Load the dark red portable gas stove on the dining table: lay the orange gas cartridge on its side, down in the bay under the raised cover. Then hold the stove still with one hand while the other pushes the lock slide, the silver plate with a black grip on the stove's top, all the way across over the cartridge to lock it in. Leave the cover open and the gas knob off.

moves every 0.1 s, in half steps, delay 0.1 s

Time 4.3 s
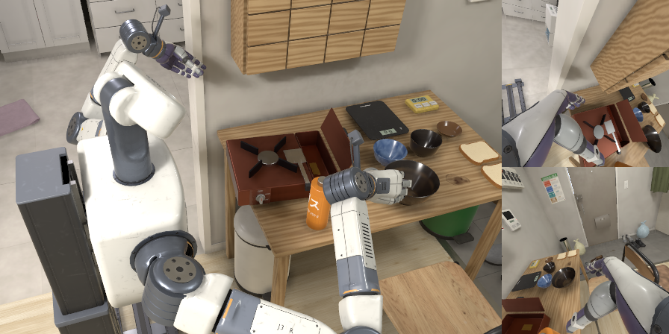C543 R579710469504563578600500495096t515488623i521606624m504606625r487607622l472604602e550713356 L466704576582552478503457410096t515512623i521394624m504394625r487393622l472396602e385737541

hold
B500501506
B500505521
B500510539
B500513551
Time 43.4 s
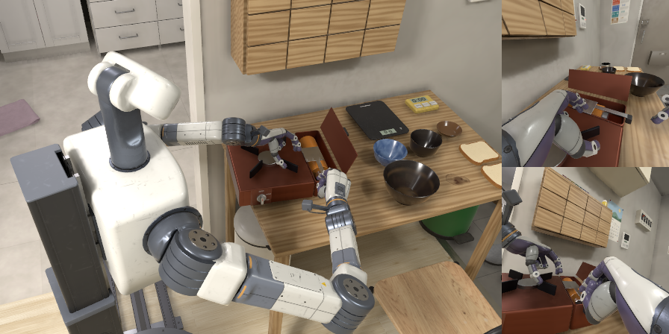C543 R556764525473558577534431564000t521544581i517548624m506543574r490540566l478539560e553733396 L536766554557580482445521419063t515493624i523414626m506414625r490459565l478460557e414751554

R497482493 L501482502t500499501l501500502
Ri500499500
Ri500499500 L500498500
Ri500501500
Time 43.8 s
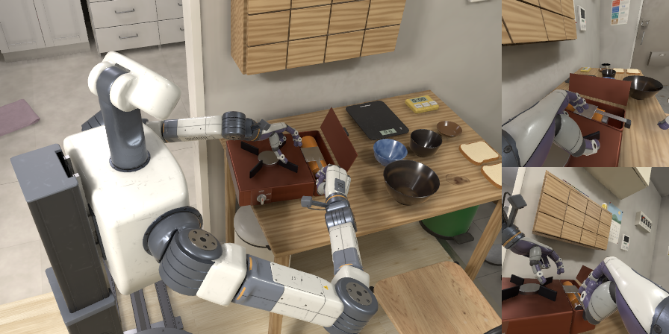C543 R555760523473558577534431564000t521544581i517547624m506543574r490540566l478539560e554731392 L536762554557580482445521419062t515492625i524415626m507415625r490460566l479461559e415749555

Ri500502501
hold
Ri500501501
hold
hold
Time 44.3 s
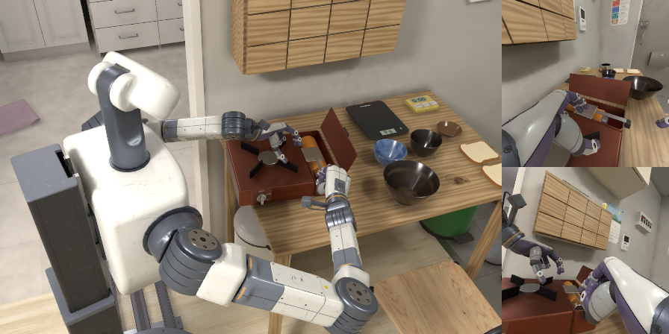C543 R555760523472557577534431564000t521544581i517548625m506543574r490540566l478539560e554731392 L536762554557580482445521419062t515492625i524415626m507415625r490460566l479461559e415749555

L502488496t500505500i500495500m500495501
L504474489
L509452480m500496500
L510440474
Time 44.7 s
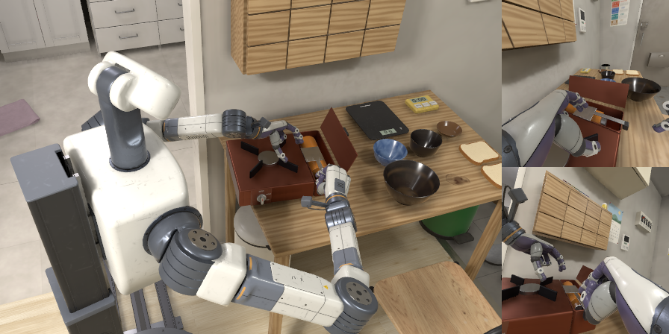C543 R555760524472557577534431564000t521544581i518546624m506543574r490540566l478539560e554731392 L537759552557580482446521419070t515496625i524410626m507410626r490460566l479461559e416749555

L508444475e532486511
L506462482
L504482492
hold
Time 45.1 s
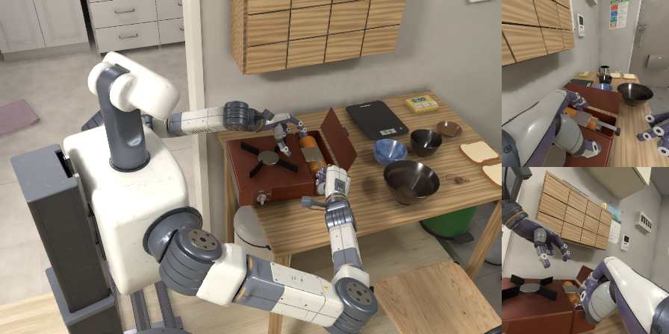C543 R555760523472557577534431564000t521544581i518546624m506543574r490540566l478539560e554731392 L538749548557580482446521419072t515496625i524410626m507410625r490460566l479461559e421747557

hold
hold
hold
hold
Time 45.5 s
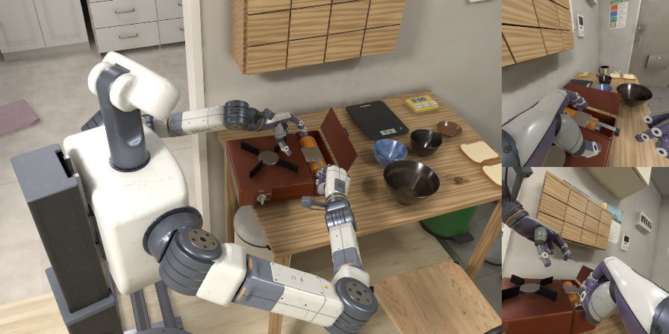C543 R555760523472557577534431564000t521544581i518546624m506543574r490540566l478539560e554731392 L538749548557580482445521419072t515496625i524410626m507410625r490460566l479461559e422747557

hold
hold
hold
hold
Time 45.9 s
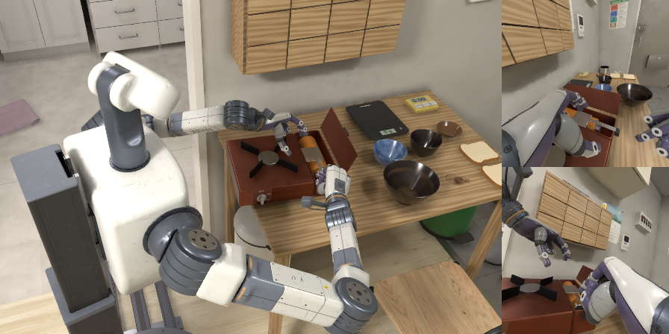C543 R555760523472557577534431564000t521544581i518546624m506543574r490540566l478539560e554731392 L538749548557580482445521419072t515496625i524410626m507410625r490460566l479461559e422747557

done
